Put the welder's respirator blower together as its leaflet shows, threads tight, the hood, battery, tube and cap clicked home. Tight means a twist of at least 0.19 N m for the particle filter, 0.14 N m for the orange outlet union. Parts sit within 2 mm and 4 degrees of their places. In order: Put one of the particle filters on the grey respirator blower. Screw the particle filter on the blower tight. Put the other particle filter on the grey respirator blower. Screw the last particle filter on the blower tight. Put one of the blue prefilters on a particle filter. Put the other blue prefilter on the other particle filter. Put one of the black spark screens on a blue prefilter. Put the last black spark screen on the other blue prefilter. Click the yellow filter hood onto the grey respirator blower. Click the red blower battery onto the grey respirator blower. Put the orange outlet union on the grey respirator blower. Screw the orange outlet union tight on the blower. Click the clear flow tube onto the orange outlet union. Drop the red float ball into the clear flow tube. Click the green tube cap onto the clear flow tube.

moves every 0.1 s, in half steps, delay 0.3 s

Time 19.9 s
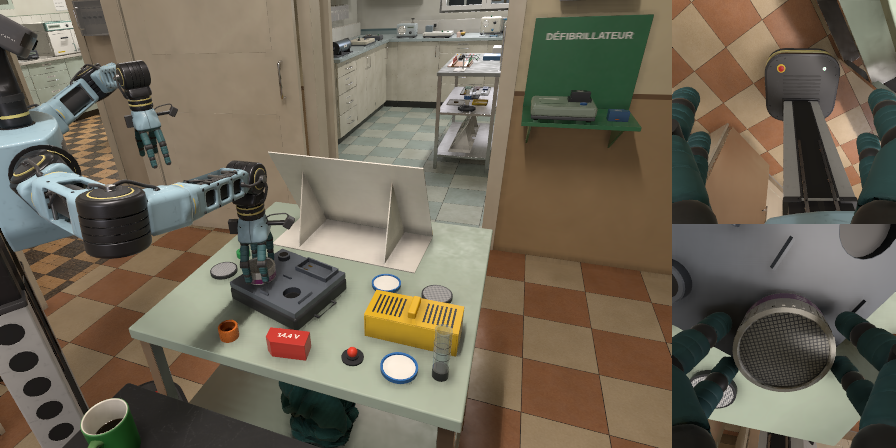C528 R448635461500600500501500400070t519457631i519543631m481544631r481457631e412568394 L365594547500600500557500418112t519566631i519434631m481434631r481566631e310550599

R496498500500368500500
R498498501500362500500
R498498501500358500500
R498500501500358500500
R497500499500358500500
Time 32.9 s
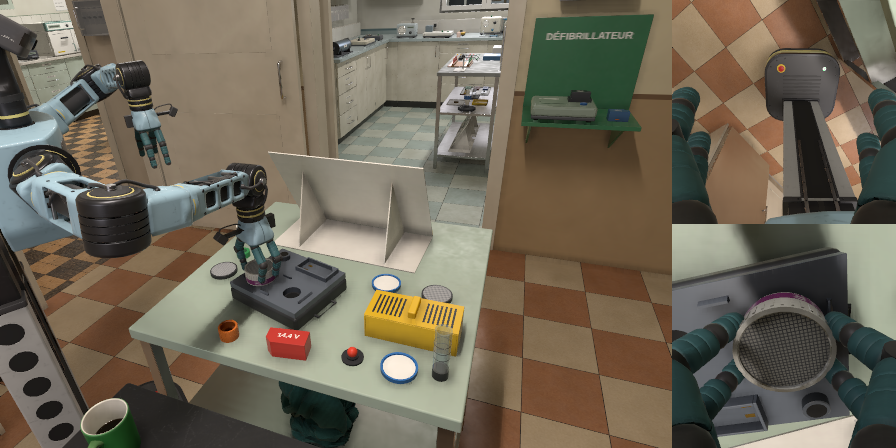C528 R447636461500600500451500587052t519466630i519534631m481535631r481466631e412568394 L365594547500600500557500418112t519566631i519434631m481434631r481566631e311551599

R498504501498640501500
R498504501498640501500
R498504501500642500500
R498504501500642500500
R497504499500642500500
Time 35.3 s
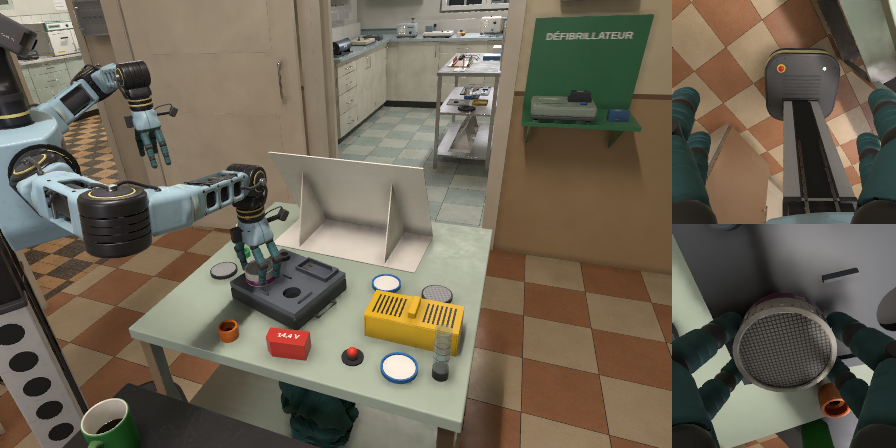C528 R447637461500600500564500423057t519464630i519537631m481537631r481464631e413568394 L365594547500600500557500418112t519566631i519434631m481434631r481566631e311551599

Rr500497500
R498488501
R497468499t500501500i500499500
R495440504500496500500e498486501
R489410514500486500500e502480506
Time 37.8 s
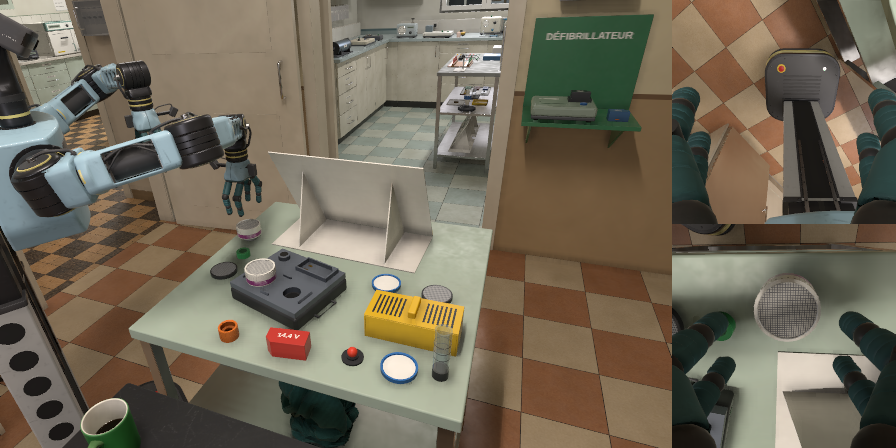C528 R427629532500600499537501593076t519454631i519546631m481546631r481453631e426559457 L365594547500600500557500418112t519566631i519434631m481434631r481566631e311551599

hold
hold
R497514499
R497530499503500501500
R497544499
R499550498
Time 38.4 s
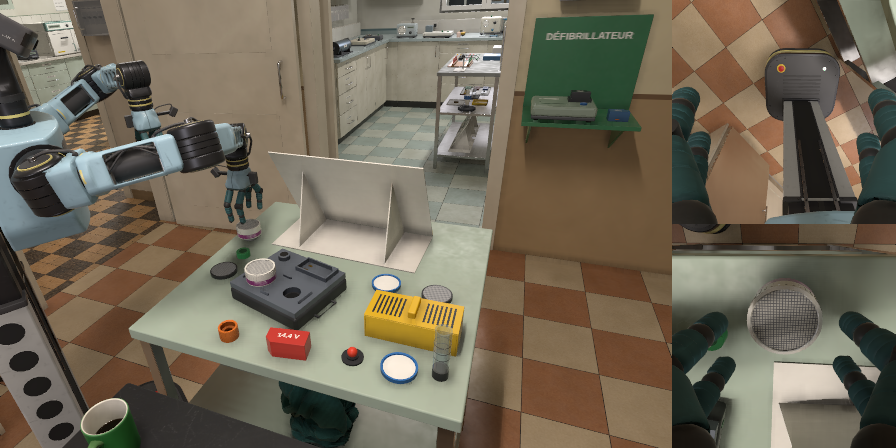C528 R427634532500600499536500593076t519454631i519546631m481546631r481453631e426561457 L365594547500600500557500418112t519566631i519434631m481434631r481566631e311551599

R499546498
R499538498
hold
hold
hold
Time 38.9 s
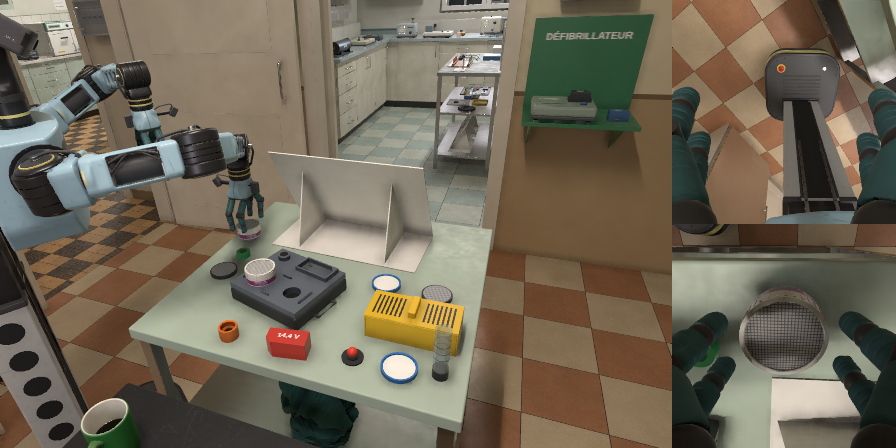C528 R427642532500600500536500593076t519454631i519546631m481546631r481453631e426565458 L365594547500600500557500418112t519566631i519434631m481434631r481566631e311551599

R499500498
R499500498
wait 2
R497500499t500506500i500494500m500494500r500506500
R497502499t500512500i500488500m500488500r500512500
Rt500512500i500488500m500488500r500512500
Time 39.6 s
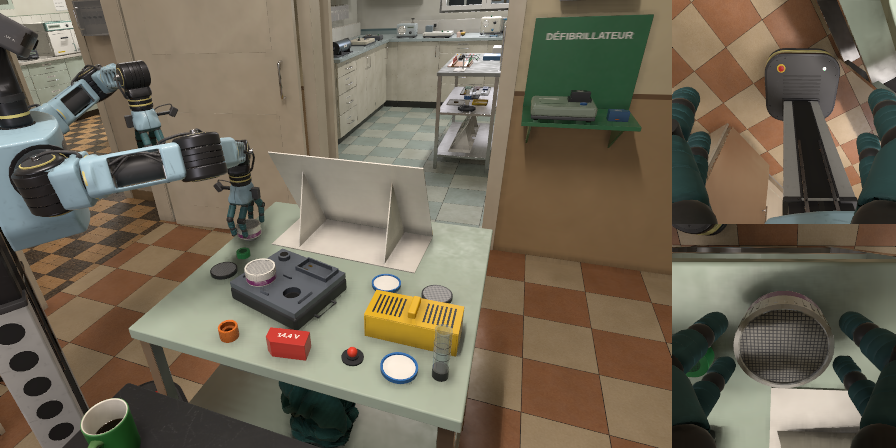C528 R427645532500600500536500593076t519454631i519546631m481546631r481453631e426567458 L365594547500600500557500418112t519566631i519434631m481434631r481566631e311551599

R499496498t500510500i500489500m500489500r500512500
R499478498t500509498i500486498m500485498r500514498
R500454496500498500500t499522494i500466490m500465490r500534490e499474494
R501422487500492500500t499533488i500450477m500449477r500549478
R503398472500480500500t499533488i500450476m500448476r500550477
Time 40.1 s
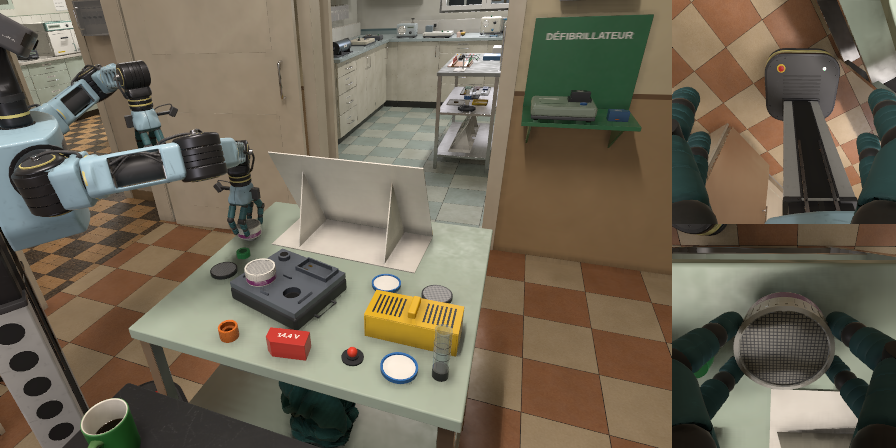C528 R427645532500600500536500593055t519465631i519536631m481537631r481464631e426567458 L365594547500600500557500418112t519566631i519434631m481434631r481566631e311551599

R509398440500458500500m500449475
R515414404500434500500r500548477
R520442376498414501500i500450475e506480379
R524462361497404499500e499492367
R526478355497398499500e489502365
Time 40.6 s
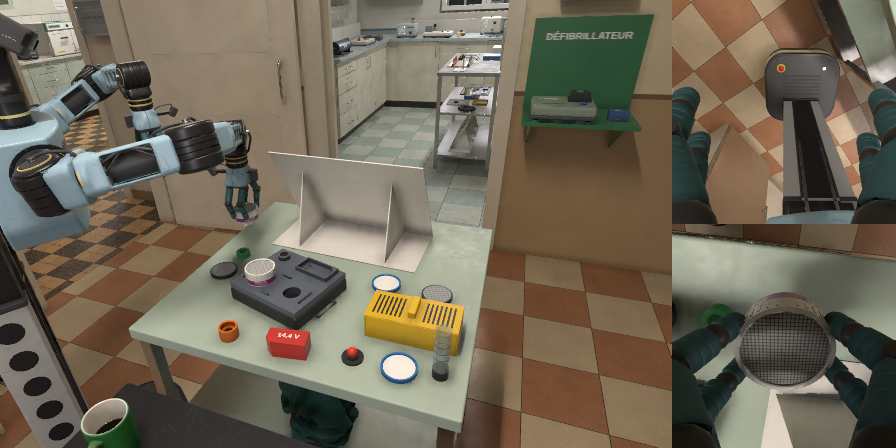C528 R428628526500600501522499597051t519467630i519534631m481536631r481466631e427560452 L365594547500600500557500418112t519566631i519434631m481434631r481566631e311551599

R531482356497396499500
R538484357498394501500
R548486359496392502500
R558486363496392500500
R566484366497392499500
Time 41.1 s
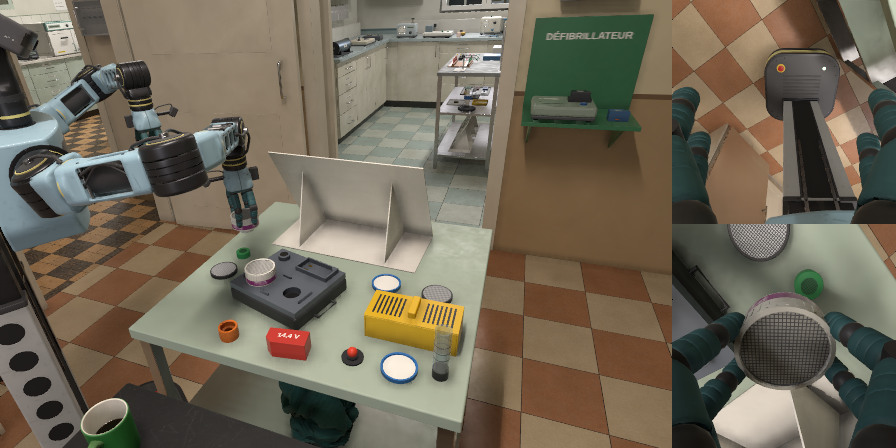C528 R435621495500600502448499586051t519467630i519534631m481536631r481466631e425559419 L365594547500600500557500418112t519566631i519434631m481434631r481566631e311551599

R575484371497394499500
R582484377497394499500
R588488381497394499500
R589494385497396499500
R583514394497406499500
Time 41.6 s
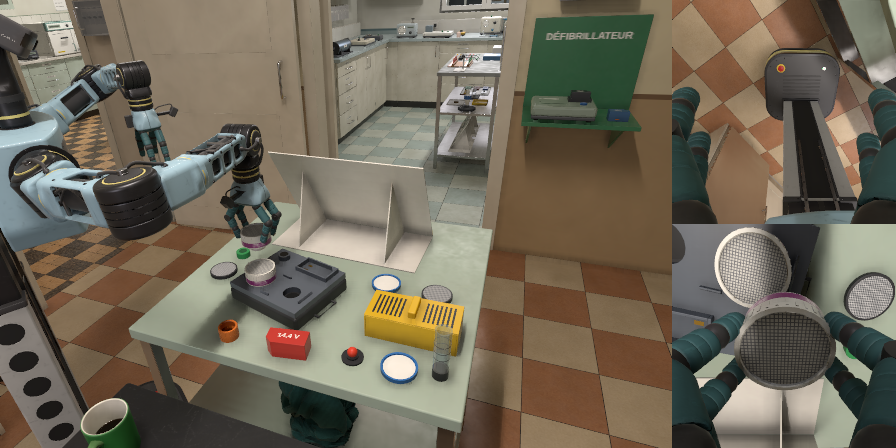C528 R449618468499600501403499526051t519467630i519534631m481536631r481466631e416565399 L365594547500600500557500418112t519566631i519434631m481434631r481566631e311551599

R571536408497420497500
R546550436498444496500
R523552464
R507536486
R500518496499496498500
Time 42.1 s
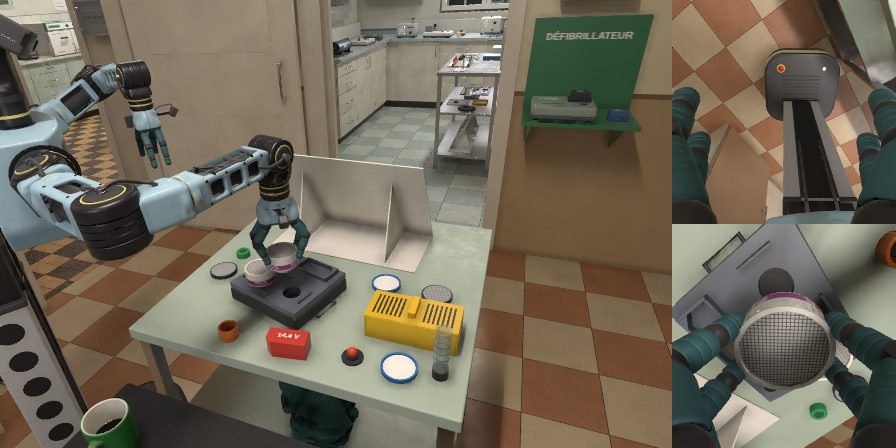C528 R464621449499600500406499467051t519467630i519534631m481536631r481466631e412568394 L365594547500600500557500418112t519566631i519434631m481434631r481566631e311551599

hold
hold
hold
R498506501
R498512501
R501522502498500501500e506496508
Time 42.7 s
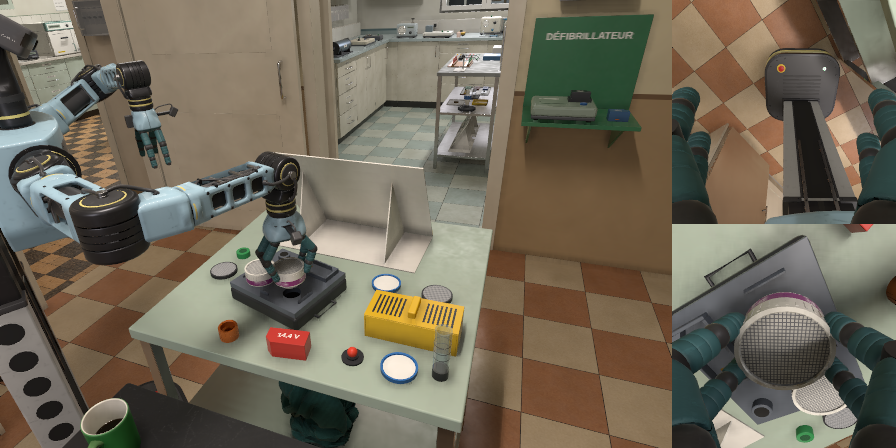C528 R466627446500600500409500458051t519467630i519534631m481536631r481466631e411569393 L365594547499600500557500418112t519566631i519434631m481434631r481566631e311551599

R500526500499500503500e507496510
R500528500e507496512
R498524501
R498518501
R496514502
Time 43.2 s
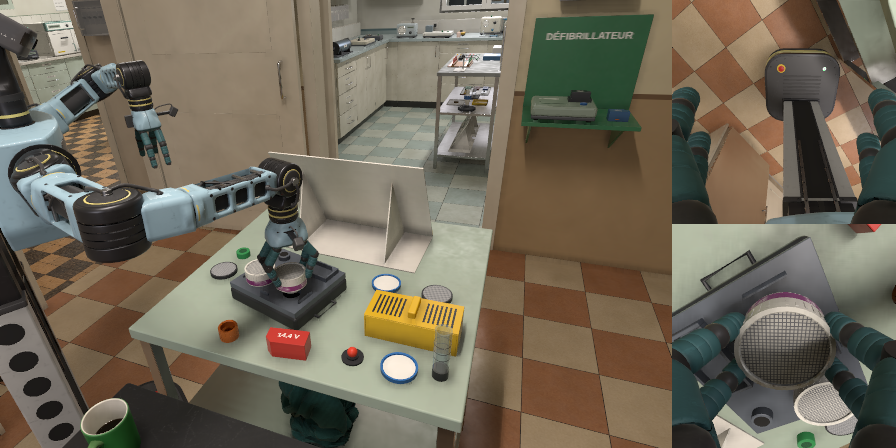C528 R467631446499600500409499458051t519467630i519534631m481536631r481466631e412569394 L365594547499600500557500418112t519566631i519434631m481434631r481566631e311551599

hold
R498504501
hold
hold
R497504499499520498500
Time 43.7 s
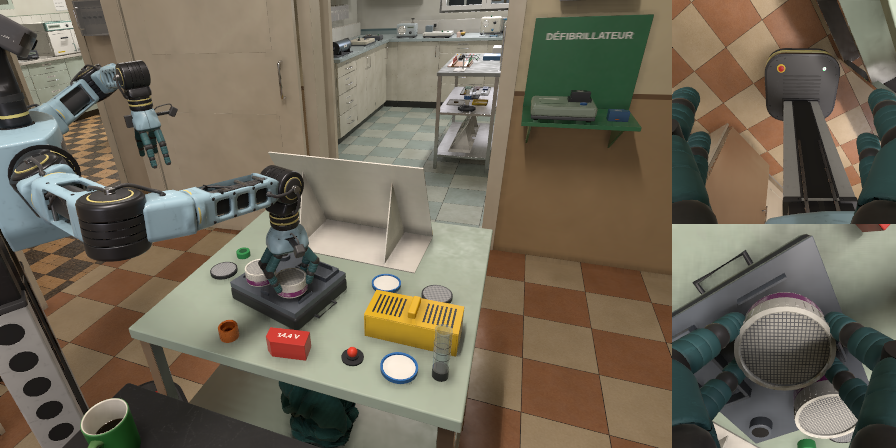C528 R467634446499600500409499458051t519467630i519534631m481536631r481466631e412569394 L365594547500600500557500418112t519566631i519434631m481434631r481566631e311551599

R497504499499542498500
R497504499499574498500
R497504499499602498500
R497504499499624498500
R498504501499634498500
R498504501499640498500
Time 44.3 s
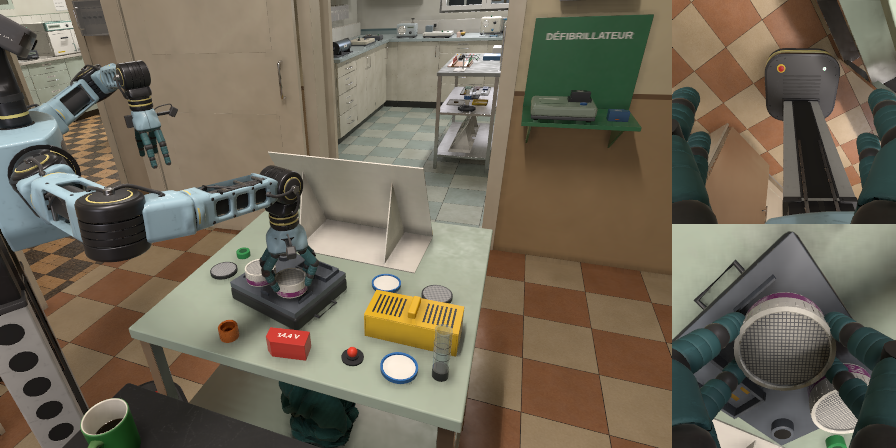C528 R467634446499600500400499491051t519467630i519534631m481536631r481466631e412569394 L365594547500600500557500418112t519566631i519434631m481434631r481566631e311551599

R498504501499640498500
R498504501499642498500
R498504501499642498500e502494504 Le500500500
R498504501498642501500
R498504501498642501500
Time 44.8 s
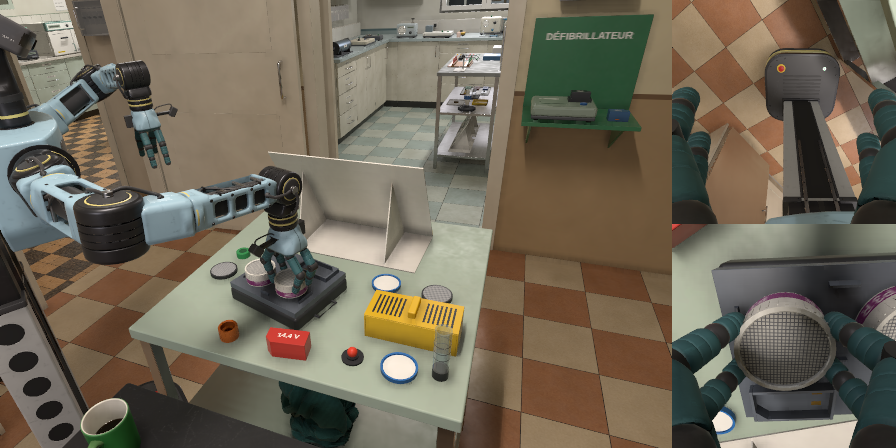C528 R466634446500600500437500578051t519467630i519534631m481536631r481466631e412570393 L365594547500600500557500418112t519566631i519434631m481434631r481566631e311551599

R500504500498642501500
R500504500497642499500
R500504500500642500500
R500504500500642500500
R500504500500642500500t499531490
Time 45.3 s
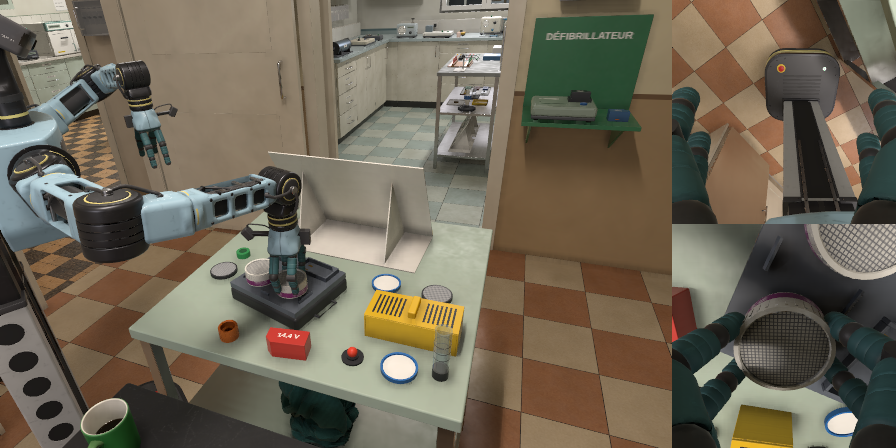C528 R466634446500600500533500594051t519467630i519534631m481535631r481466631e412570393 L365594547500600500557500418112t519566631i519434631m481434631r481566631e311551599

R500504500498642501500
R500504500498642501500
R500504500500642500500e502496506
R500504500500642500500
R499504498502642499500
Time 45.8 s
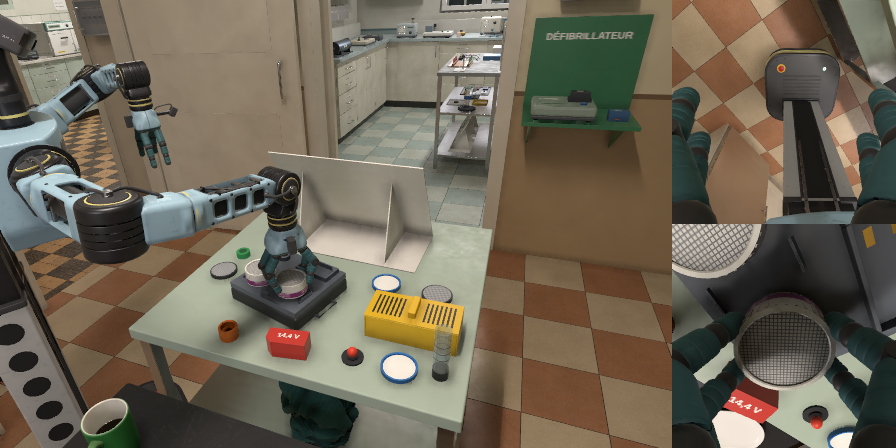C528 R466634447500600500598500522051t519467630i519534631m481535631r481466631e412570393 L365594547500600500557500418112t519566631i519434631m481434631r481566631e311551599

R499504498502642499500
R499504498502642499500
R499504498501642502500
R499504498501640502500
R499504498500636500500
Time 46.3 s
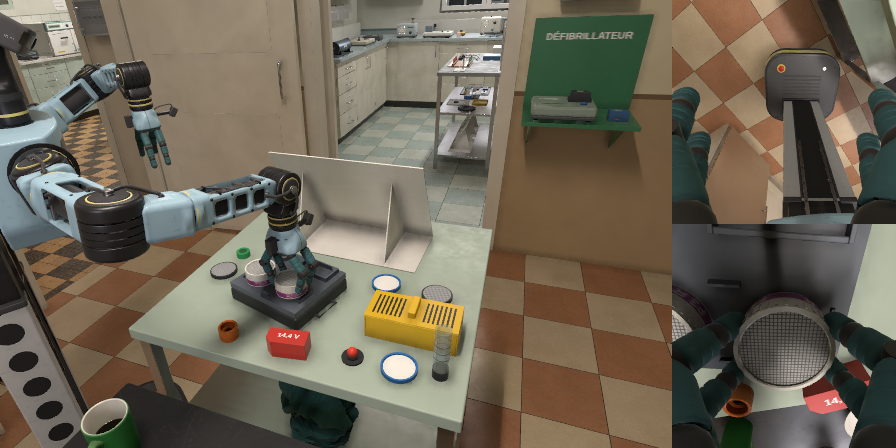C528 R467635447501600500570499429051t519467630i519534631m481535631r481466631e412570393 L365594547500600500557500418112t519566631i519434631m481434631r481566631e311551599

R497504499500628500500e501494502 Le499500498
R497504499502604499500
R497504499502578499500
R497504499500546500500
hold
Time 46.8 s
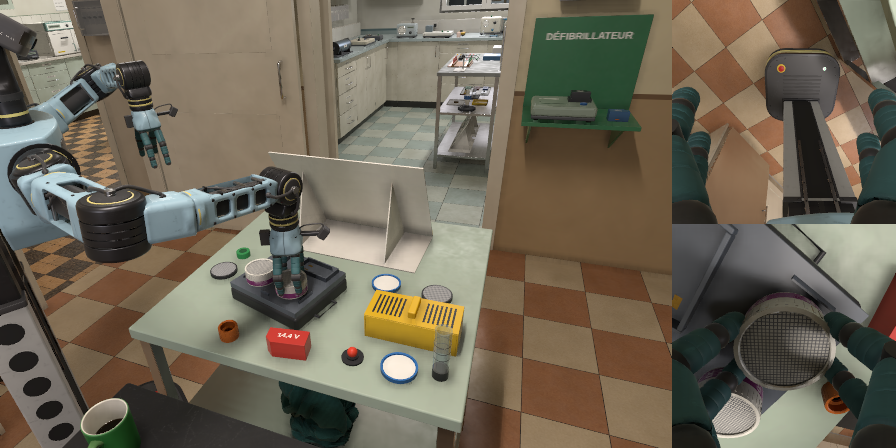C528 R467635446500600500485500401051t519467630i519534631m481535631r481466631e412569394 L365594547499600500557500418112t519566631i519434631m481434631r481566631e311551599

hold
hold
hold
Rt499524494i500461485m500459485r500539486
Rt500508499i500486498m500485498r500514498
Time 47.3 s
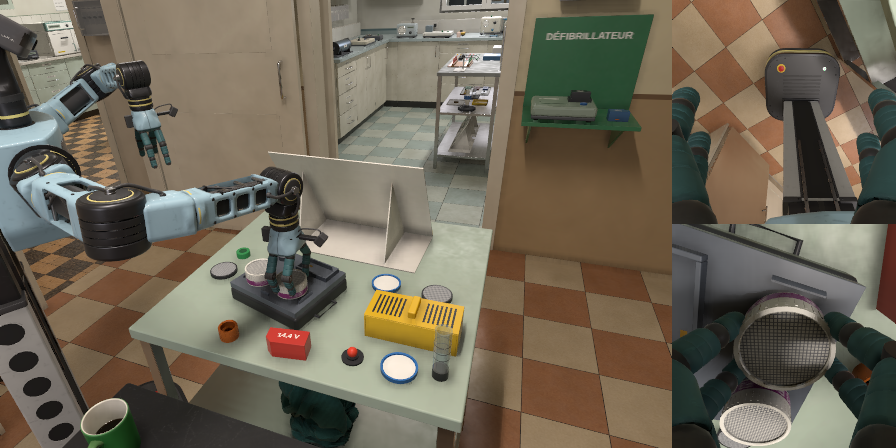C528 R467635446500600500466499406052t520467630i519534631m481536631r481465631e412569394 L365594547500600500557500418112t519566631i519434631m481434631r481566631e311550599

Rt500499500i500501500m500501500r500499500
Rt500497500i500503500m500503500r500497500
Rt500496500i500504500m500504500r500496500
Rt499491500i500508500m500507500r500492500
Rm500507500
Rt499496501i500504500m500503500r500496500
Rr500499500
R498498501m500499500
R498498501500498500500
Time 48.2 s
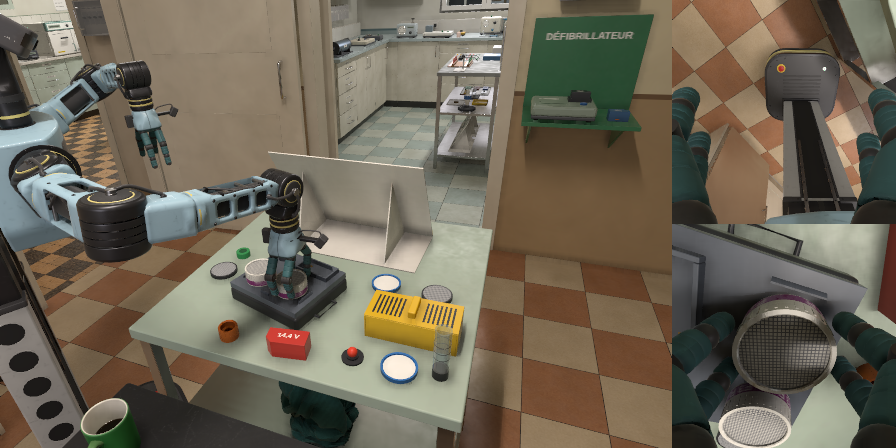C528 R467636446499600500465500406069t519457630i519542631m481543631r481458631e412569394 L365594547499600500557500418112t519566631i519434631m481434631r481566631e311550599

R498498501500482500500
R497498499500460500500
R496498500500426500500
R496496500500398500500
R496498500500376500500
R498498501502364499500
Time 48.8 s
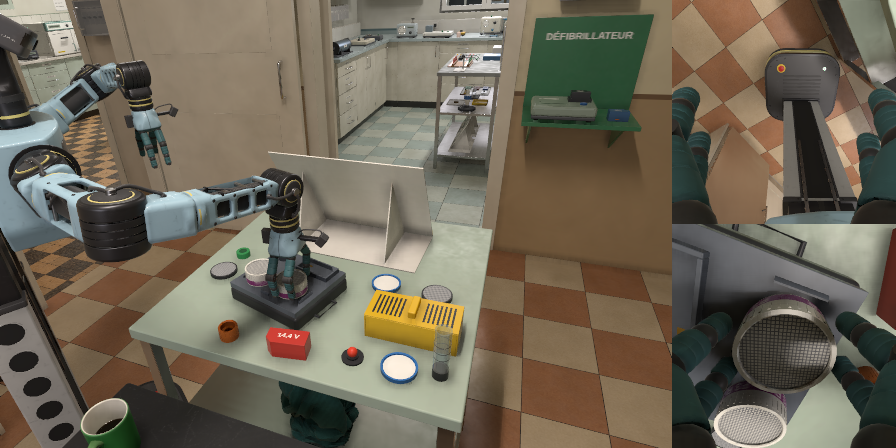C528 R467635446499600500478500402071t519457631i519543631m481544631r481457631e412569394 L365594547499600500557500418112t519566631i519434631m481434631r481566631e310550599

R498498501502360499500
R498498501500358500500
R498498501500358500500
R496498502500358500500e502496504
R496498500500358500500 Le503506501
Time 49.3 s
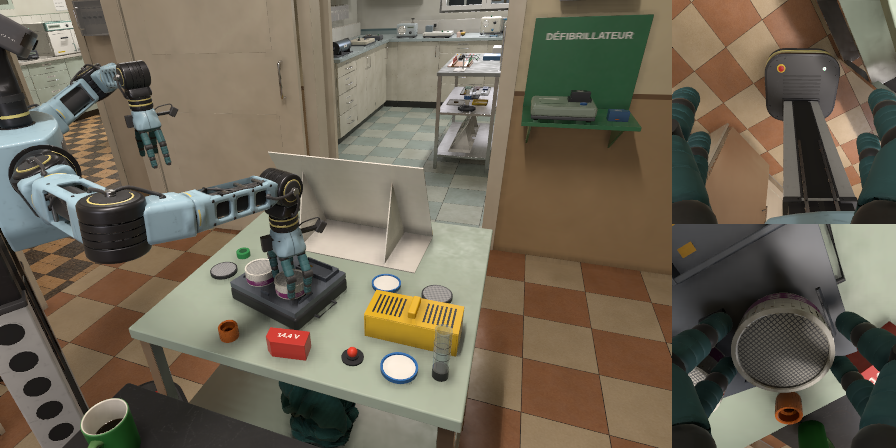C528 R467635446500600500555500416071t519457631i519543631m481544631r481457631e412570394 L365594547499600500557500418112t519566631i519434631m481434631r481566631e311550599

R497498499500358500500e499496503
R497498499500358500500
R498498501500358500500
R496498502500358500500
R496498502500358500500
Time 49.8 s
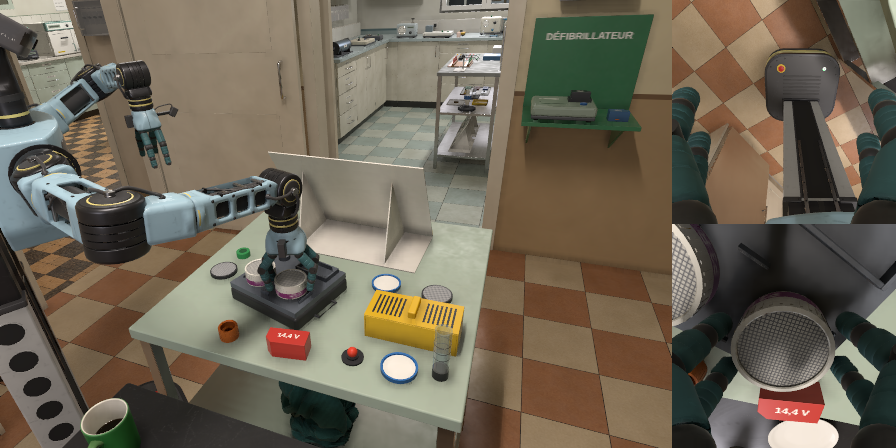C528 R467635446500600500600500503071t519457631i519543631m481544631r481457631e412570393 L365594547500600500557500418112t519566631i519434631m481434631r481566631e311551599

R498498501500358500500
R497500499498358501500
R498498501500358500500e504494505 Le500502500
R496498502500358500500
R498496501500358500500
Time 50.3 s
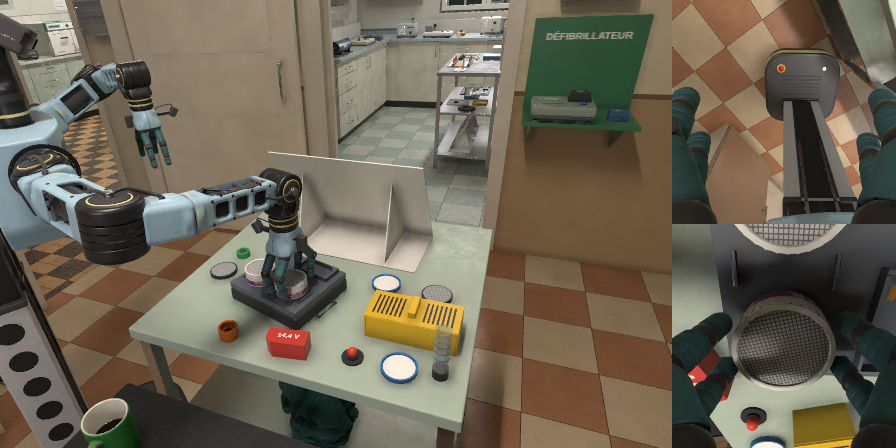C528 R467635446500600500540500592071t519457631i519543631m481544631r481457631e412570393 L365594547499600500557500418112t519566631i519434631m481434631r481566631e311551599

R497498499500358500500
R497498499500358500500
R496498502500358500500
R496498502499358498500
R498498501499358498500
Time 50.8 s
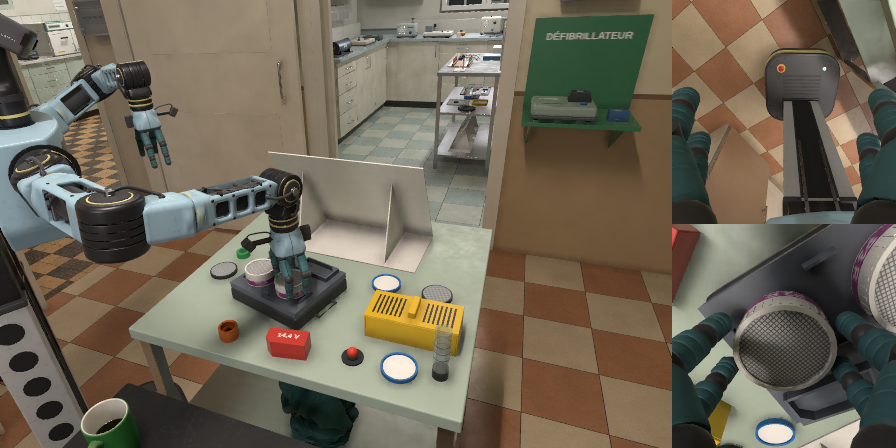C528 R467635446500600500443500582071t519457631i519543631m481544631r481457631e412570393 L365594547499600500557500418112t519566631i519434631m481434631r481566631e311551599

R497498499499362498500
R497496499500372500500e503494503 Le498500501
R496496502500396500500
R498496501500422500500
R498498501500454500500
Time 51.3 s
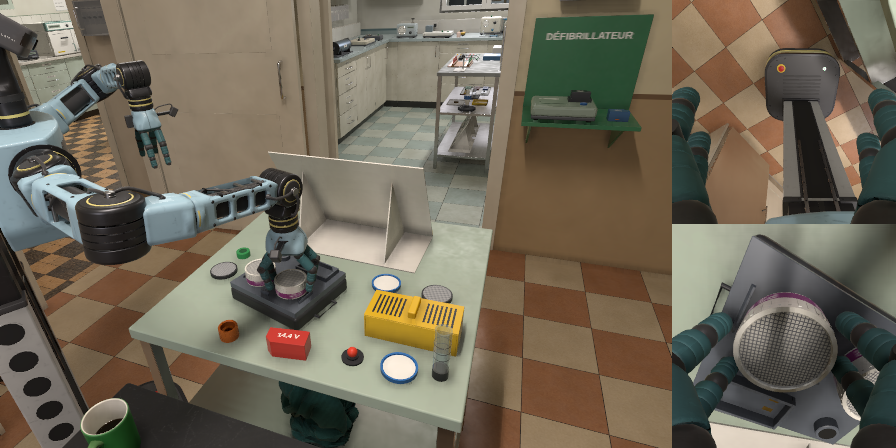C528 R467635446500600500400500504071t519457631i519543631m481544631r481457631e412570393 L365594547499600500557500418112t519566631i519434631m481434631r481566631e311551599

R497498499
hold
hold
hold
hold
